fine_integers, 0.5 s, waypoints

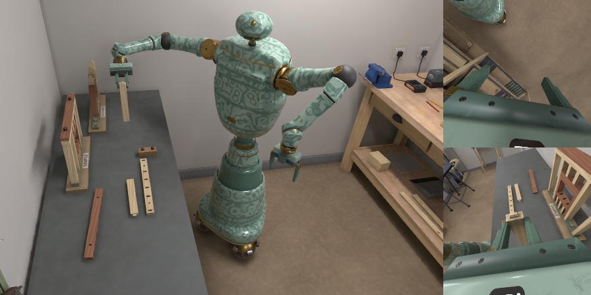R 476 -451 1143, 49 70 -51, 82 -58 -1, 31. L 310 422 1007, 0 0 -100, 1 100 0, 110. Base. Camera 1445 953 2021, -64 -49 -60, -65 76 7
47573,-45056,114272,-21246,-10967,-12032,3110,30970,42232,100745,91,31408,26,11000,0,0,0

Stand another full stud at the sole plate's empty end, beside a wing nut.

48149,-45167,114736,-21175,-10941,-12128,2113,30991,42214,100743,92,31409,27,11000,3,9,-3
